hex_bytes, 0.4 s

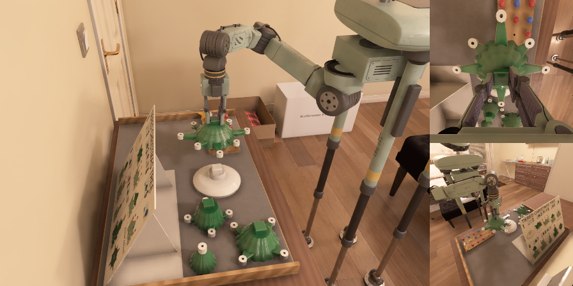R 0 561 912, -1 100 0, 99 0 15, 30. Base. Camera 756, 0 59 81, 100 0 0

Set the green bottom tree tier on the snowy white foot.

625ADA9278138117E8D64800800800
